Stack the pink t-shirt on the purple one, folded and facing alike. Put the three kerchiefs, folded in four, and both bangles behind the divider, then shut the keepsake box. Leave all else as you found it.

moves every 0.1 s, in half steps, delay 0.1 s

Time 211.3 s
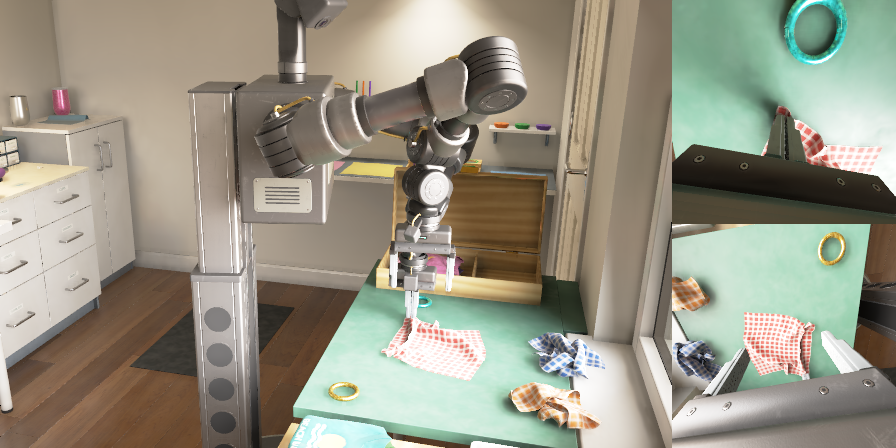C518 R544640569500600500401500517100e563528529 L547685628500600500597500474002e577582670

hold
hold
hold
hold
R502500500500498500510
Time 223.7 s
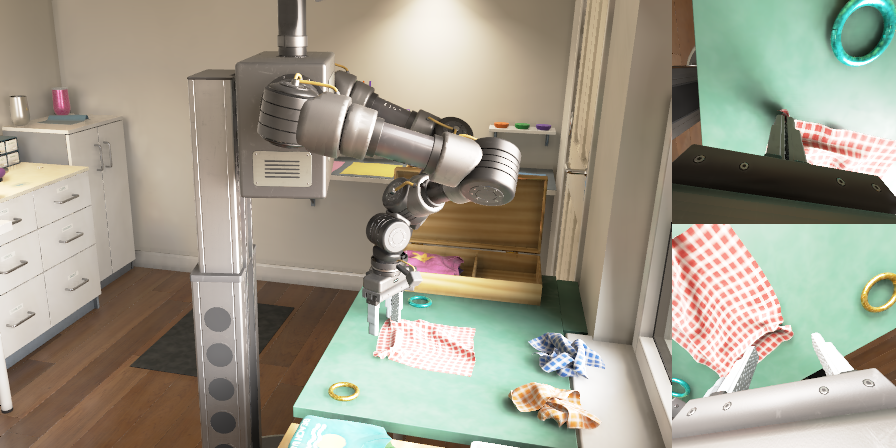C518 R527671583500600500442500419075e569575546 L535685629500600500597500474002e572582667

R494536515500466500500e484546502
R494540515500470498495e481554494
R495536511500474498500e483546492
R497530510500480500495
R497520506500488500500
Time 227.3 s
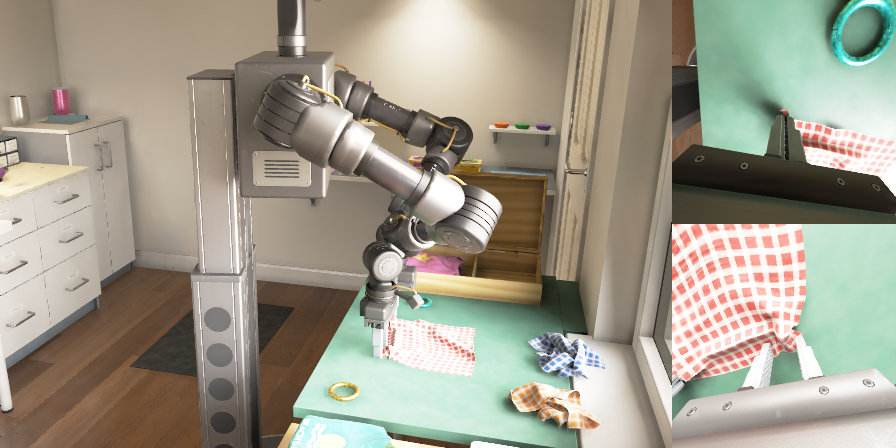C518 R525687588500600500468500405030e561594543 L535685629500600500597500474002e572582667

R500506502500500500497
hold
R500506500502500500497
hold
R500506500502500500497
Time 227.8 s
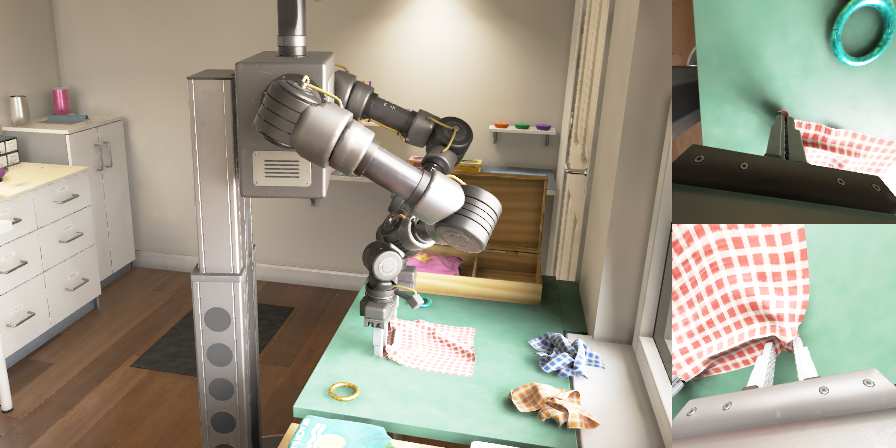C518 R525687588500600500468500405025e561594543 L535685629500600500597500474002e572582667

R500506500500500500500
R500506500500500500497
hold
R500506500500500500497
hold
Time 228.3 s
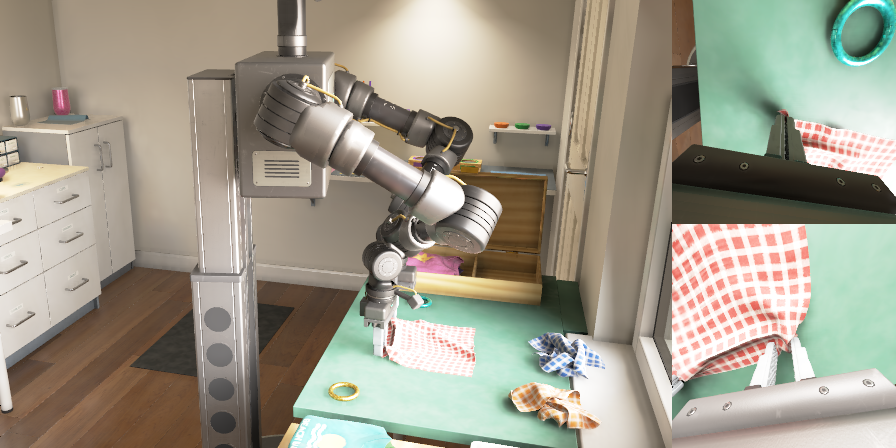C518 R525687588500600500468500405021e561594543 L535685629500600500597500474002e572582667

R500506500502500500497
hold
R500506500500500500497
hold
R500506500500500500497
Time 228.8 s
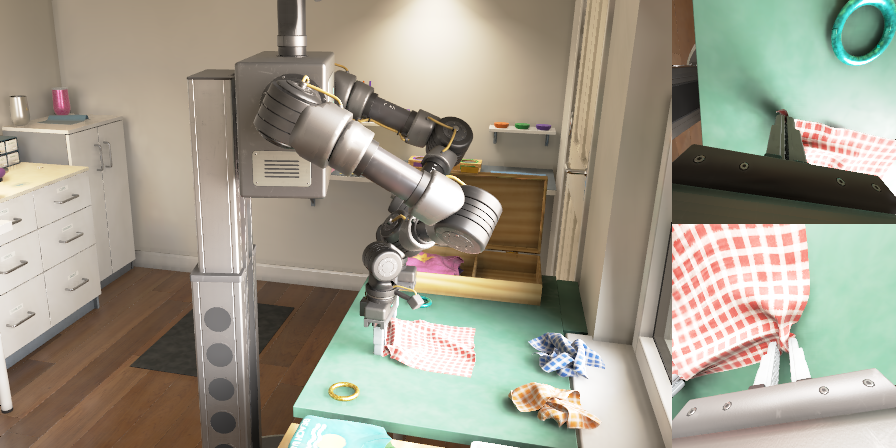C518 R525687588500600500468501405014e561594543 L535685629500600500597500474002e572582667

hold
R500506498500500500497
hold
R500506498500500502497
hold
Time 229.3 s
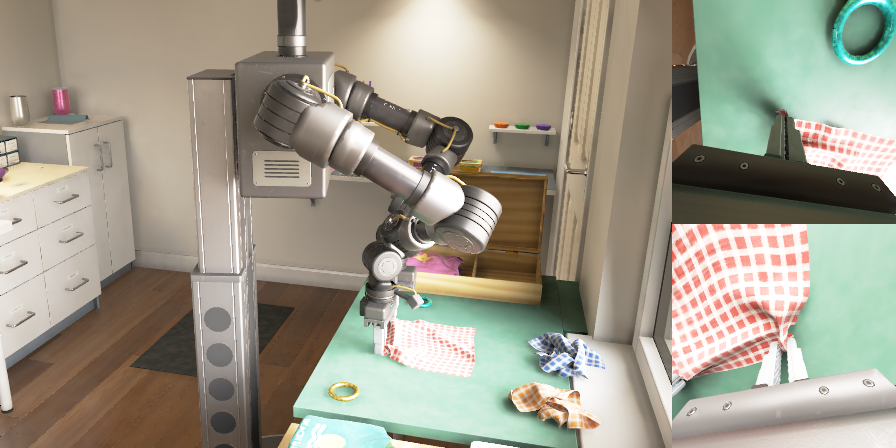C518 R525687588501600500468501405011e561594543 L535685629500600500597500474002e572582667

hold
hold
hold
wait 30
R500504496498500500497
R500502496 L502498502e499508510
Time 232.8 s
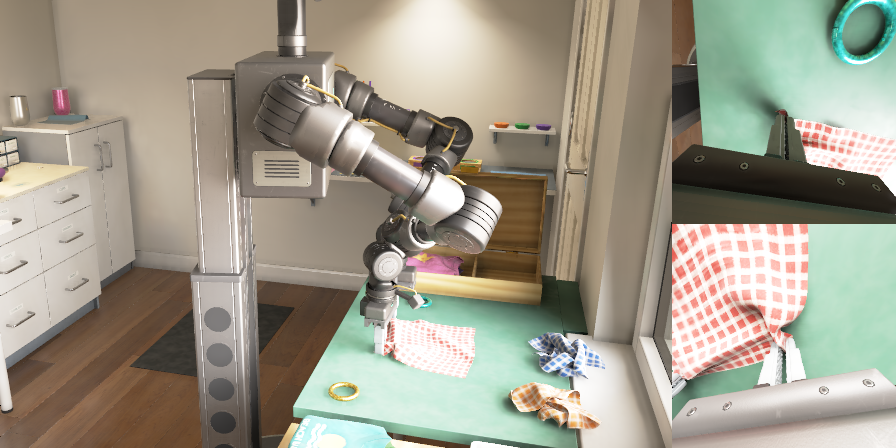C518 R526687588500600501468501405008e561594542 L535685629500600500597500474002e572583667

R502494498 L504492502e498512516
R504486496498498500500 L505488507e500506514
R506476499 L505484505
R506470499498496502497 L508480503
R508468499500496502500 L510476503
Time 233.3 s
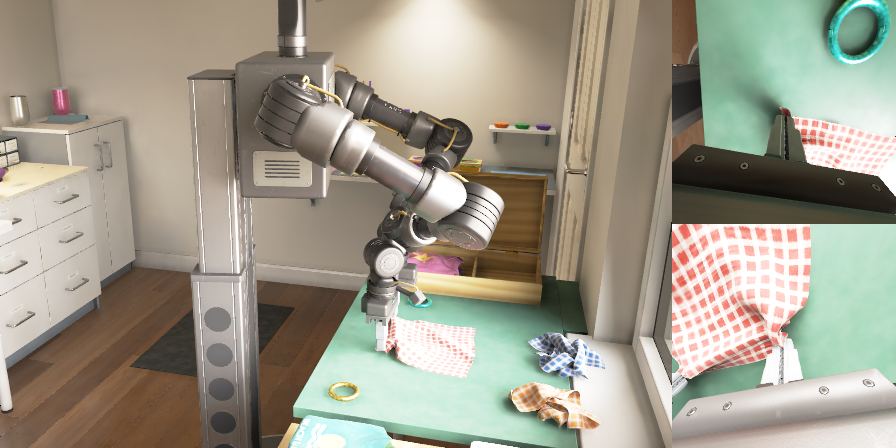C518 R527684589501600501469501405002e563591544 L536682629500600499597500474002e572583669

R512468497 L512474501
R517468494500498504505 L516474498
R521466492 L523470495500500502500
R527464489501500506500 L527468493500500504500
R529466489501500506500 L529468491499500506500
